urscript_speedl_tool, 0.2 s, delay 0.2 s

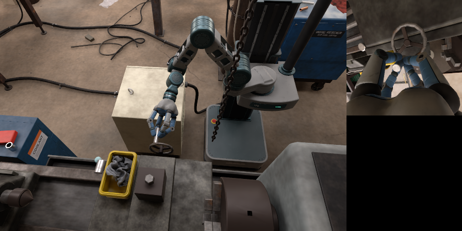R -87 825 449, -26 27 -93, 44 -82 -36, 11, tips 0 -20 157, 8 0 154, 0 9 155, -22 0 157. Camera 1773, -3 83 55, 100 3 0

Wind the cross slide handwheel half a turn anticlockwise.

speedl(in_tool([0.024, 0.021, -0.006, 0.02, 0.02, -0.62]), a=5)
rq_move(255)
set_thumb([0.000, 0.000, 0.000])
set_index([0.000, 0.000, 0.000])
set_middle([0.000, 0.000, 0.000])
set_ring([0.000, 0.000, 0.000])
